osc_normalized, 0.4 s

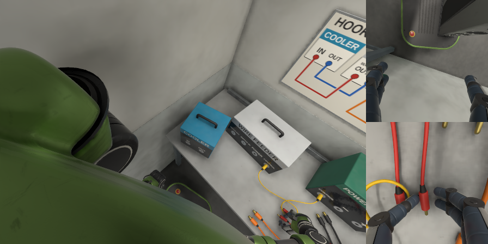R 315 -466 877, 2 4 -100, -100 9 -2, 24, tips 0 -21 146, 12 20 146, -12 20 147. L 35 216 765, -2 0 -100, -100 0 2, 126, tips 0 75 145, 12 -74 147, -12 -74 147. Base. Head 32 61. Camera 85 36 1829, 41 26 -87, 53 -85 0

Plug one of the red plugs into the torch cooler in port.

[0.000, 0.000, 0.000, 0.000, 0.000, 0.000, 0.76, 0.000, 0.034, 0.004, 0.000, -0.019, 0.000, 0.000, -0.029, -0.001, 0.000, 0.000, 0.000, 0.000, 0.000, 0.000, -1.00, 0.000, 0.000, 0.000, 0.000, 0.000, 0.000, 0.000, 0.000, 0.000, 0.000, 0.000, 0.000, 0.000, 0.000]
